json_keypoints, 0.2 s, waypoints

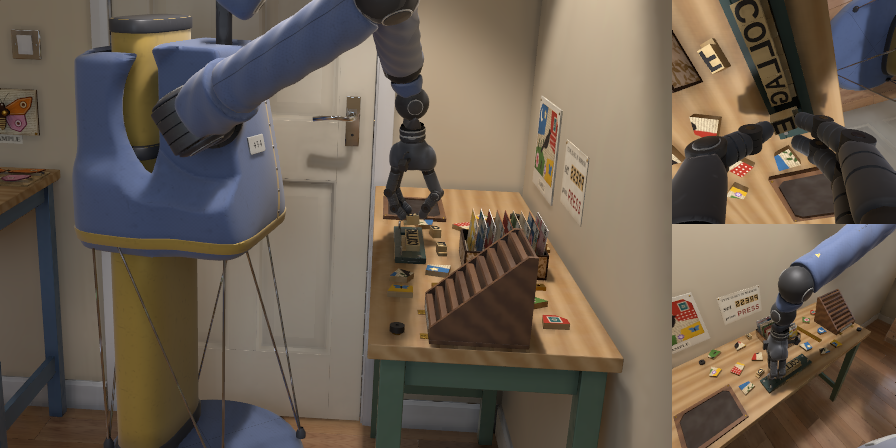R 518 42 892, 4 17 -98, -98 18 -1, 23, tips 0 -24 177, 15 22 180, -15 21 178. Base. Camera 824 -1874 1414, -24 93 -28, 97 26 3
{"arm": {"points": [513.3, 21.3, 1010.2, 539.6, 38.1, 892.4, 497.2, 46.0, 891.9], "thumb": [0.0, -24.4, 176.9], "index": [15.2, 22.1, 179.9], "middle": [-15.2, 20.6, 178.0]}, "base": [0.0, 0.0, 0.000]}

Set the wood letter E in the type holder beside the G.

{"arm": {"points": [513.3, 17.6, 1002.2, 531.7, 36.1, 884.2, 503.4, 40.9, 884.1], "thumb": [0.0, -21.1, 175.8], "index": [15.2, 15.9, 178.1], "middle": [-15.2, 20.5, 178.1]}, "base": [0.1, 0.2, 0.000]}
